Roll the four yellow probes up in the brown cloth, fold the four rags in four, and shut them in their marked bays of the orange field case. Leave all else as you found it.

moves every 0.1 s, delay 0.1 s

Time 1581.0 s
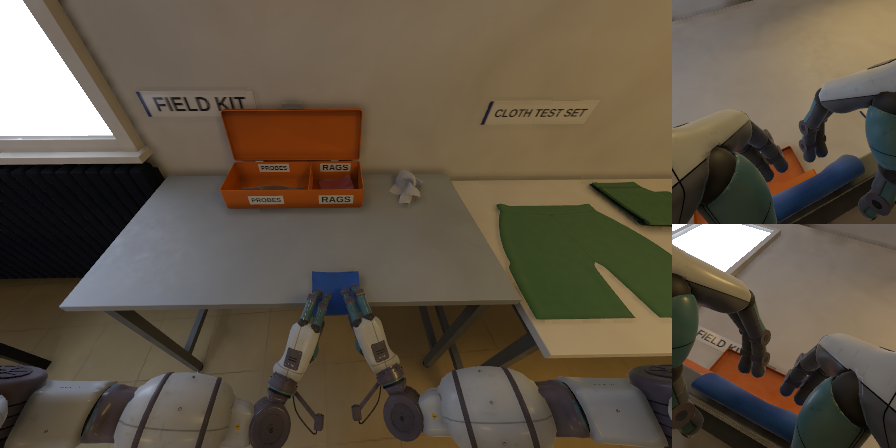C545 R509656327468536588488407533073t521512653i530605655m506605654e634613263 L490657323530539587487592463074t522489653i530395655m505395655e364614263 E500545

R500498502t500506500i500496500m500496500 L500501507502500499500e503498506
R501496500i500495500m500495500 L500500506e502498506
R501496498t500505500i500495500m500495500 L500500507502500499500
R501497497499500499500t500504500i500495500m500495500 L500502506t500498500i500501500m500502500
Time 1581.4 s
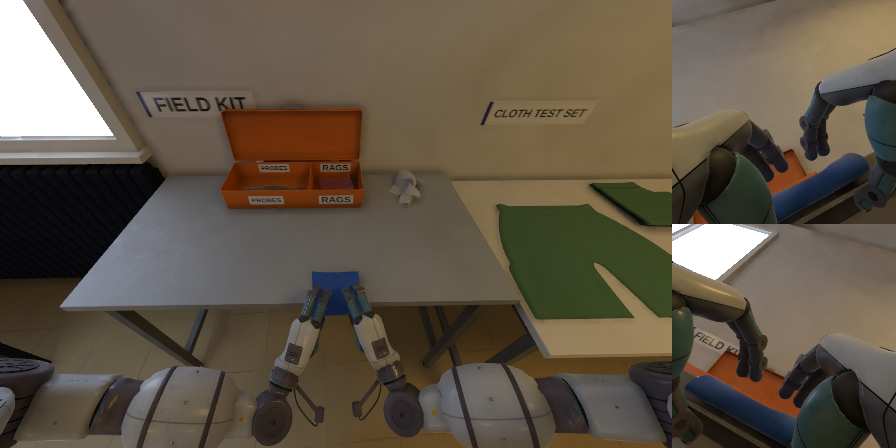C545 R509655328467535588488406533063t522517653i530600655m506600654e634612264 L490658326531536588488593466074t522489653i530395655m505395655e365613265 E500545

R500496497498500499500i500495500m500495500 L499499506t500495500i500505500m500505500
R500497498498500499500t500503500i500495500m500495500 L499497504501500500500i500503500m500502499
R500498498498500499500t500503500i500495500m500495500 L499495501500500500500t499500500i500501500m500501500
R500498498498500499500t500504500i500495500m500495500 L499495498499500501500t500498500i500502500m500503500
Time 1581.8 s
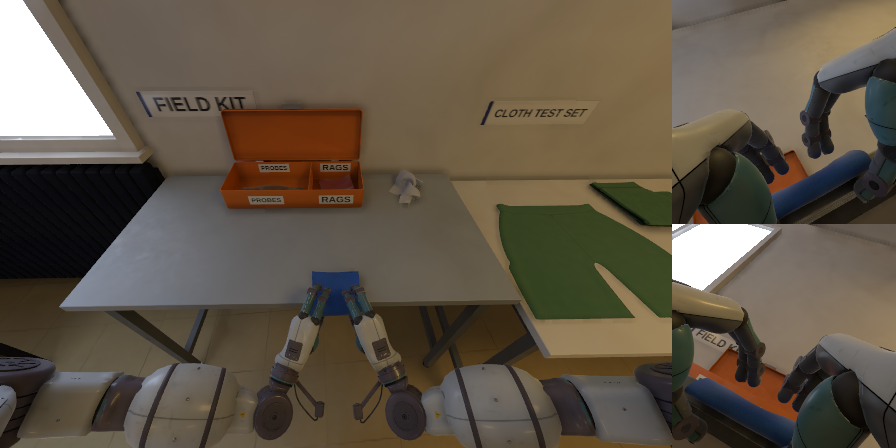C545 R509654327468538587487407535053t522521653i530594655m506594654e636611263 L489657328531535589488594467066t522485653i530398655m505398654e366613266 E500545

R500498499498500500500t500504500m500496500 L499496496498500501500t500495500i500505500m500507500
R500498499498500500500t500504500i500497500m500496500 L500497496497500501500t500491500i500506500
R500498500498500499500t500504500m500498500 L500497497497500501500t500490500i500505500m500505500
R500498500498500499500t500501500i500498500 L500497498497500501500t500496500i500505500m500505500
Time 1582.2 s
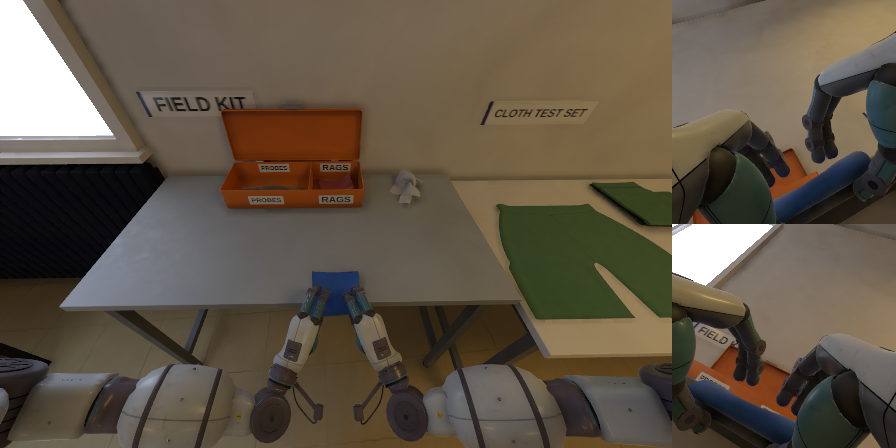C545 R509653327468541586486409538043t522525653i530589655m506589654e636610263 L489655327530538587487592464055t522479653i530403655m505404654e364612265 E500545

R500498500498500499500t500508499i500494499m500497499 L500497499t500497500i500505500m500505500
R500498499t500502500i500498500m500497500 L500497500498500501500t500497500i500506500m500505500
R500498499498500499500m500500501 L500498500497500501500t500496500i500506500m500505500
Rt500505500i500497500m500498500 L500498500497500501500t500496500i500506500m500505500
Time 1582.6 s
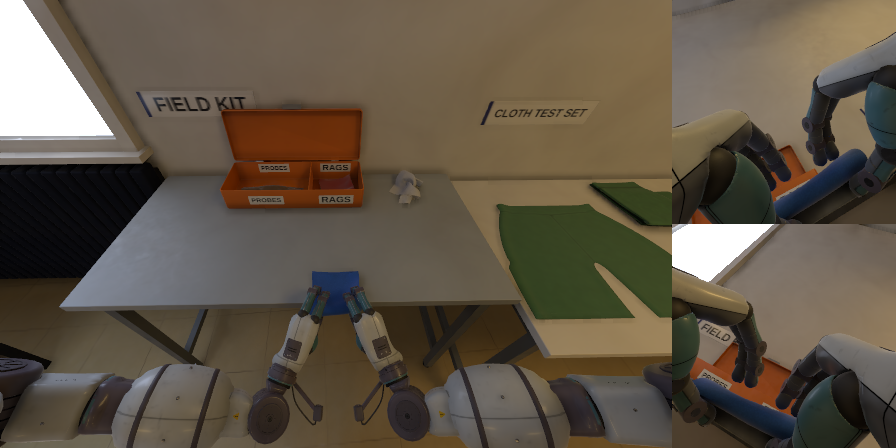C545 R509653326469543585485410540035t522530653i530585654m506586654e637610262 L489654326530541586486591461043t522474653i530410655m505411654e363611265 E500545

R500498500498500500500t500499500i500499500m500499500 L500497499497500501500t500496500
R500498500498500500500t500502500i500498500m500497500 Lm500501500
R500498500498500499500t500503500i500498500m500499500 L500497500498500501500t500490498i500507498m500503499
R500498500498500499500t501511498i500494499m500497499 L500498500497500501500t500498500i500502500m500502500
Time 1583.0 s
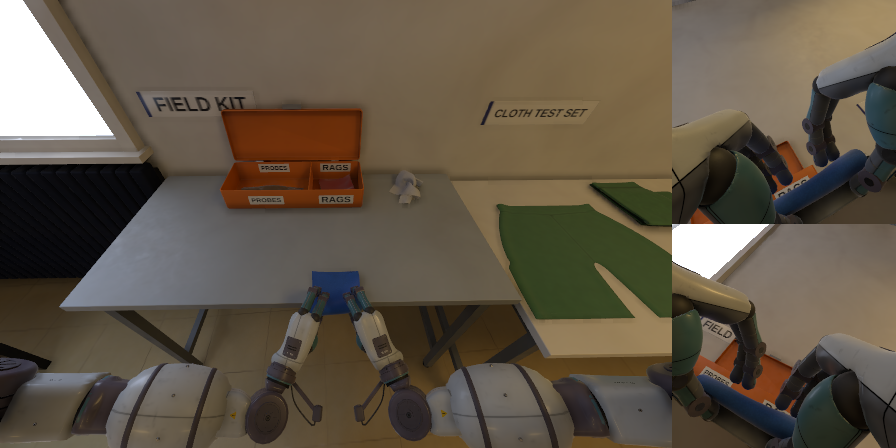C545 R509652326469546583485411543032t522531653i530583654m506584655e638609262 L489654326529545585485589458034t522470653i530415655m506415654e362610264 E500545

Rt499500500i500500501m500499500 Lt500497500i500502500
Rt499498500i500502500 Lt501491498i500506499m500503499
Rt499496501 Lt500501500i500499500m500501500
Ri500501500 Lt499503501
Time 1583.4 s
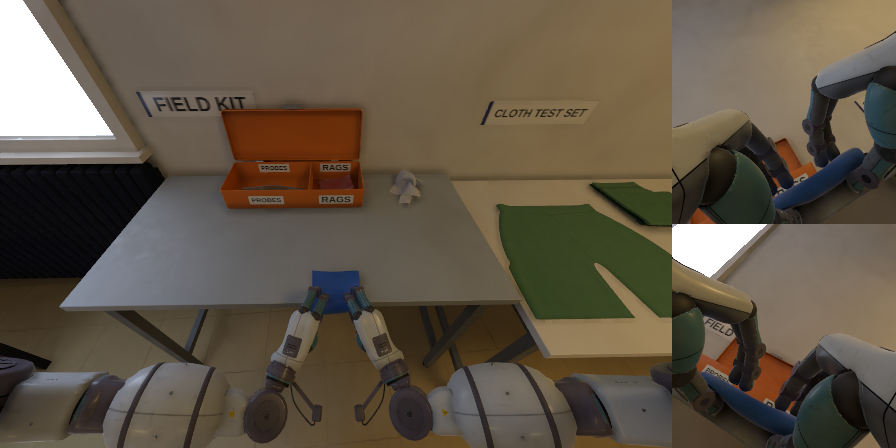C545 R509652326469547583484412544028t521534653i530582654m506583654e638608262 L489653326529547583484588456021t522462652i530422654m506418654e361609264 E500545

Lm500499501
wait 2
Lt500498500i500502500m500502500
Rt501506499i500496499m500498499 Lt500494499
Rt500501500i500498500m500499500 Lt500498500i500500501
Rt500503500i500498500m500499500 Li500501500
